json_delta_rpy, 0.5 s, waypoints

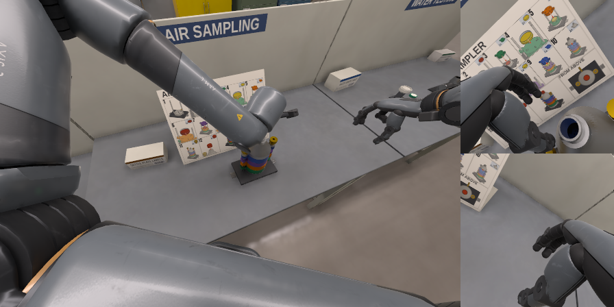R 544 -342 236, 0 0 -100, 93 37 0, 65, tips 17 6 123, 27 88 125, 6 88 125, -13 41 67. L 494 39 183, 0 0 -100, -84 -54 0, 61, tips 17 -10 124, 27 -88 125, 6 -88 125, -13 -40 66. Base. Camera 125 15 585, 57 12 -82, 20 -98 0

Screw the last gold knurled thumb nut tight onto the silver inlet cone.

{"right": {"position": {"x": -2.9, "y": -0.5, "z": 1.7}, "rotation": {"roll": 0.1, "pitch": -0.2, "yaw": 0.5}, "grip": 0.69, "thumb": {"thumb_x": -0.3, "thumb_y": 0.4, "thumb_z": 0.1}, "index": {"index_x": 0.4, "index_y": 0.1, "index_z": 0.0}, "middle": {"middle_x": 0.0, "middle_y": 0.1, "middle_z": 0.0}, "ring": {"ring_x": -0.2, "ring_y": 0.0, "ring_z": -0.7}}, "left": {"position": {"x": -37.5, "y": -4.1, "z": -12.6}, "rotation": {"roll": 0.1, "pitch": 0.0, "yaw": 0.1}, "grip": 0.67, "thumb": {"thumb_x": 1.0, "thumb_y": 4.0, "thumb_z": 0.0}, "index": {"index_x": 0.5, "index_y": -0.1, "index_z": 0.0}, "middle": {"middle_x": 0.0, "middle_y": 0.5, "middle_z": 0.4}, "ring": {"ring_x": -0.3, "ring_y": -0.7, "ring_z": -0.7}}, "base": {"forward": -0.1, "left": 0.0, "turn_left": -0.1}}
